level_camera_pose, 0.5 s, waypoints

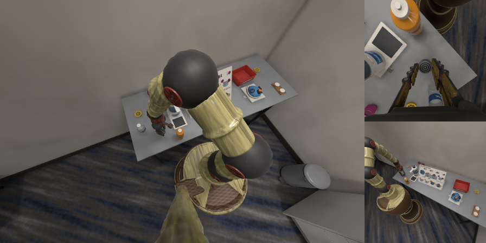R -140 827 304, 0 100 0, -36 0 -93, 39. Base. Camera 934, 0 91 41, 100 0 0
R465707326500600500464500407039 B500500500

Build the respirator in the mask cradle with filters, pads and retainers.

R490670338500600500478500402031
